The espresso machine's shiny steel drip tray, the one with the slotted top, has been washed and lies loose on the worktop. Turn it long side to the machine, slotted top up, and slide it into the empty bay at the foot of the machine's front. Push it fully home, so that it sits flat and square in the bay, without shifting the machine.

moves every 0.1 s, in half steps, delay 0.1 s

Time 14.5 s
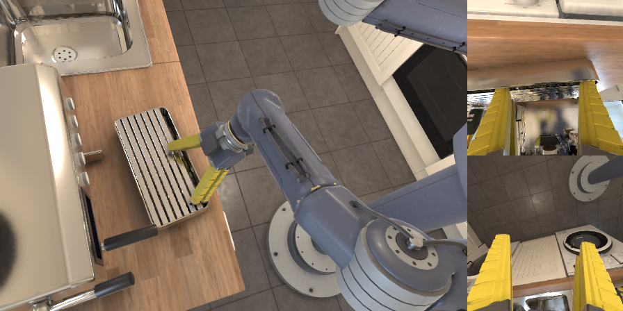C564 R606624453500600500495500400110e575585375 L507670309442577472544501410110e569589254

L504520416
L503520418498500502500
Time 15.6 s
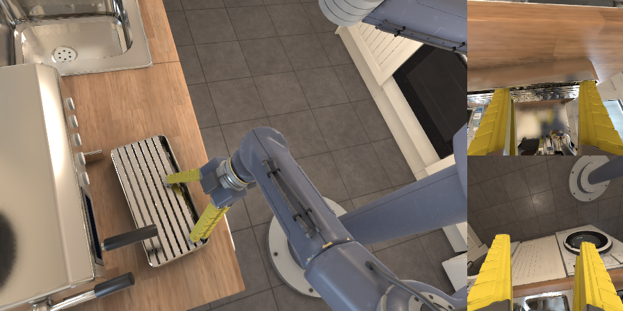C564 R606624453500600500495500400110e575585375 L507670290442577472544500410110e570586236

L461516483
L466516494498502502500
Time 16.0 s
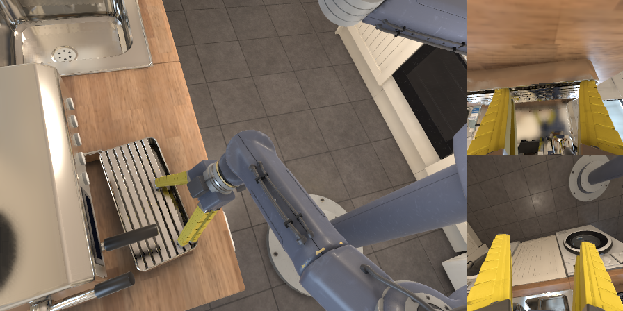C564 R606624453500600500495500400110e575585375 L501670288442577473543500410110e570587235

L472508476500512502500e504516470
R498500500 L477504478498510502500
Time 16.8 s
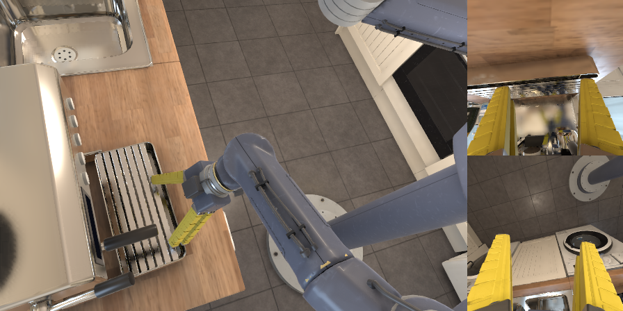C564 R606624453500600500495500400110e575585375 L499666289440577477536500407110e571586232

L507520553
L496524536
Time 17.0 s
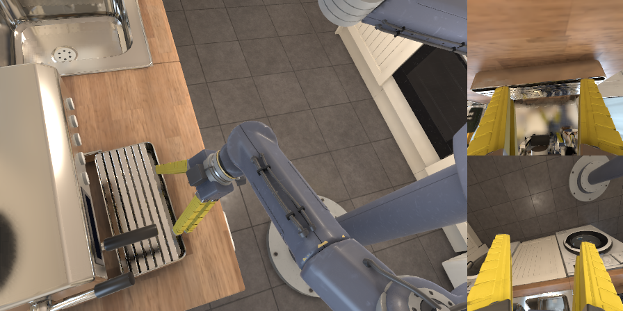C564 R606624453500600500495500400110e575585375 L500667295440577477536500407110e570586237

L481520511
L470512494
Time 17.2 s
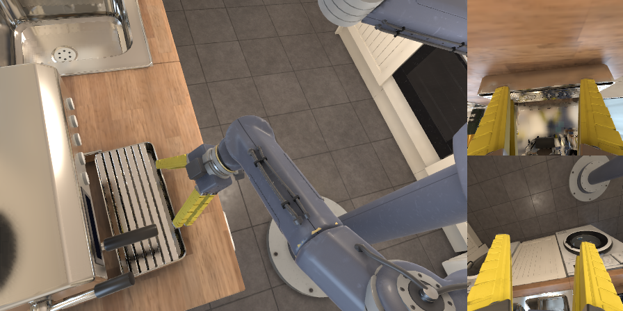C564 R606624453500600500495500400110e575585375 L498670298440577477536500407110e569589242

L453504481
L439500476
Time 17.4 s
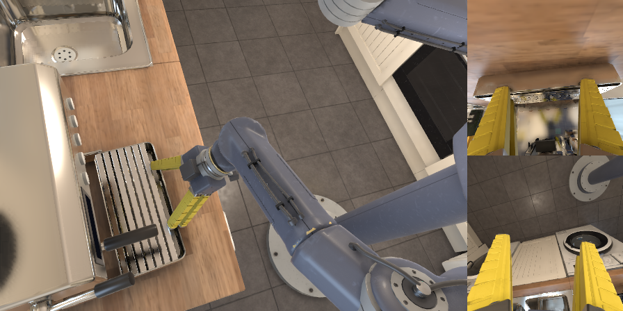C564 R606624453500600500495500400110e575585375 L496671297440577477536500407110e569589242

L430500473
L430502473
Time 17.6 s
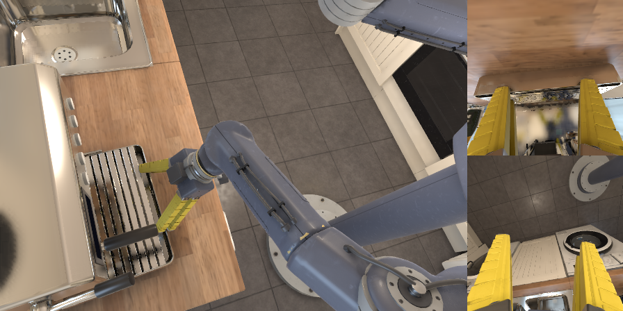C564 R606624453500600500495500400110e575585375 L489671295440577477536500407110e569591243

L432500473
L432500473
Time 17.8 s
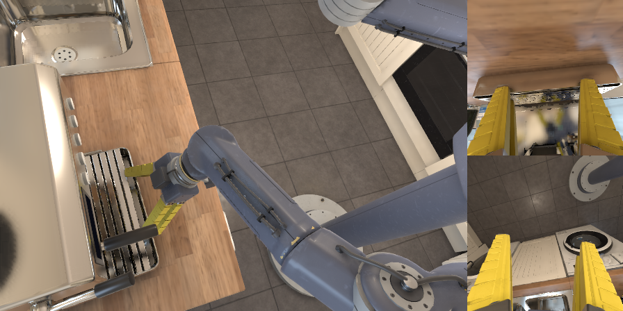C564 R606624453500600500495500400110e575585375 L480671291441577477536500407110e569594245

L439500476
L451500481
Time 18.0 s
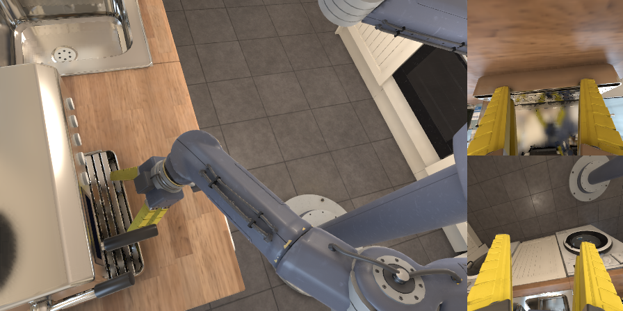C564 R606624453500600500495500400110e575585375 L475671289441577477536500407110e569596247

L473500490
hold
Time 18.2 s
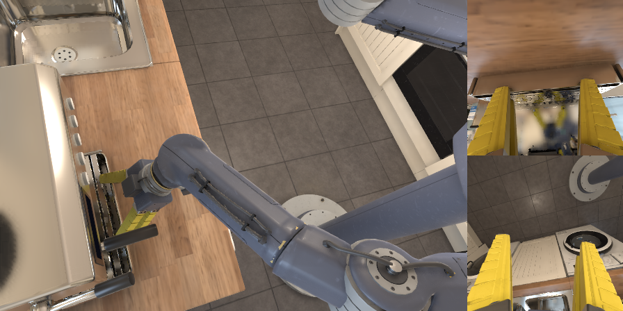C564 R606624453500600500495500400110e575585375 L471671288441577477536500407110e569598249

L492500493
hold
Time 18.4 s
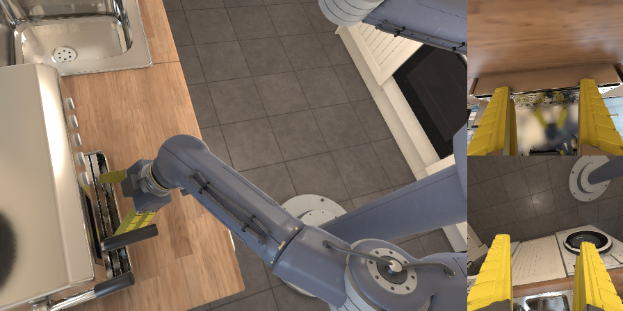C564 R606624453500600500495500400110e575585375 L470671288440577478535500406110e569598249

L494500496
L508500501
L524494508e501492484
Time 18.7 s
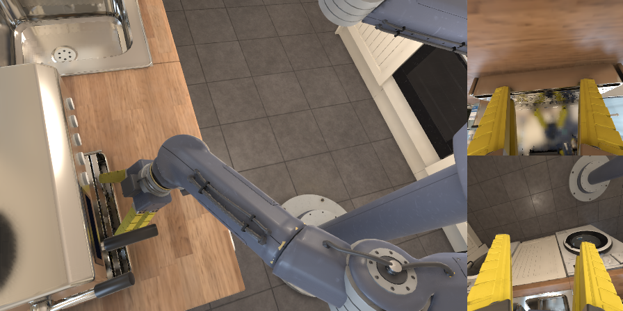C564 R606624453500600500495500400110e575585375 L471671288440577478535500406110e569598249

L547476517
L563454524
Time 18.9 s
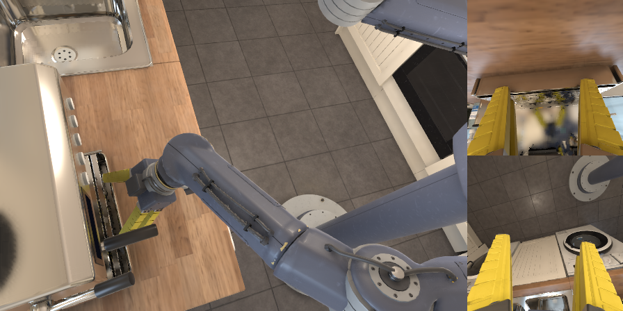C564 R606624453500600500495500400110e575585375 L475669289440577477536500407110e569596246

L566438526
L567434524
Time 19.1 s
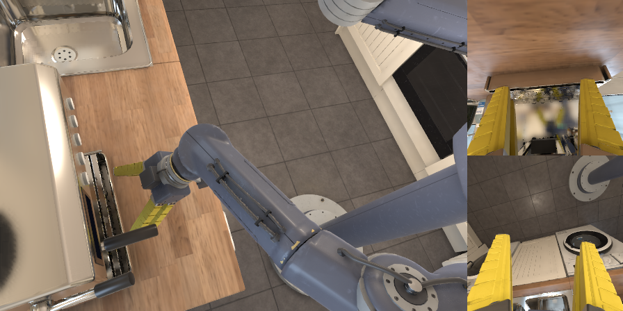C564 R606624453500600500495500400110e575585375 L482663292439576477536501407110e569589243

L555440520
L539454513
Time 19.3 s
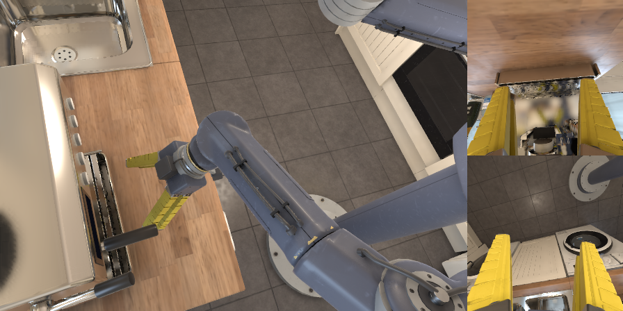C564 R606624453500600500495500400110e575585375 L487657294439576477536501407110e570585242

L520476507
L508490503
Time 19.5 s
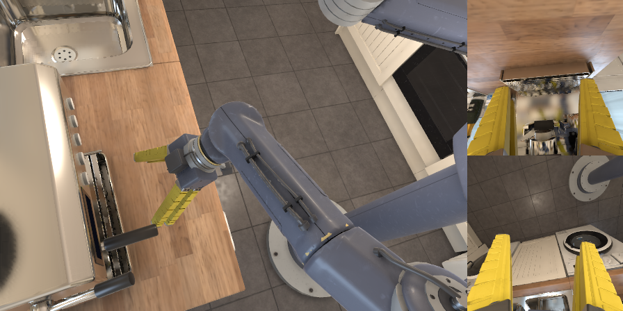C564 R606624453500600500495500400110e575585375 L490653295439576477536501407110e570580240

hold
hold
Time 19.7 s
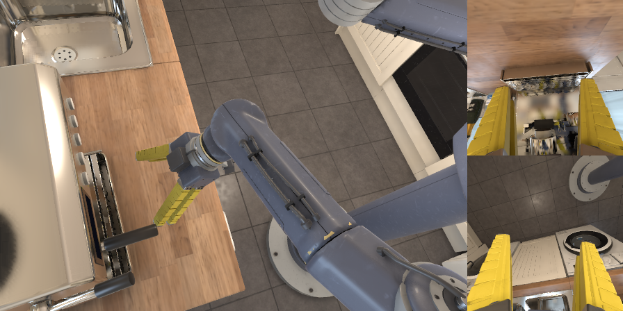C564 R606624453500600500495500400110e575585375 L491653295440577477536500407110e570579240

hold
hold
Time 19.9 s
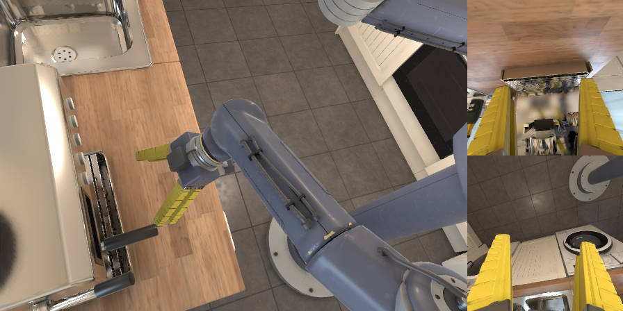C564 R606624453500600500495500400110e575585375 L491653295440577477536500407110e570579240

hold
hold
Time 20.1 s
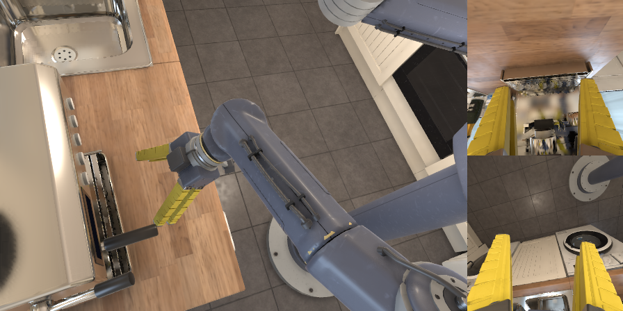C564 R606624453500600500495500400110e575585375 L491653295440577477536500407110e570579240

hold
hold
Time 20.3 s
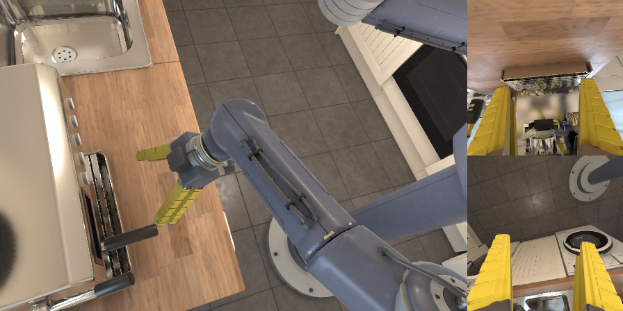C564 R606624453500600500495500400110e575585375 L491653295440577477536500407110e570579240

hold
hold
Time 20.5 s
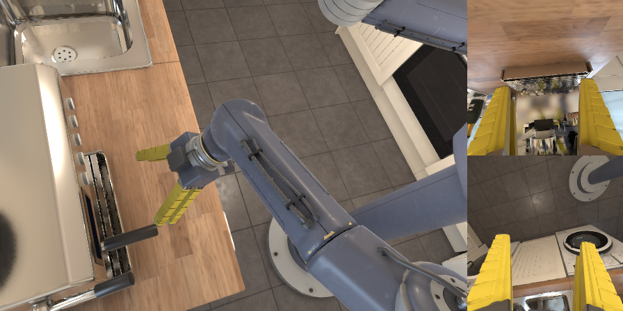C564 R606624453500600500495500400110e575585375 L491653295440577477536500407110e570579240

done
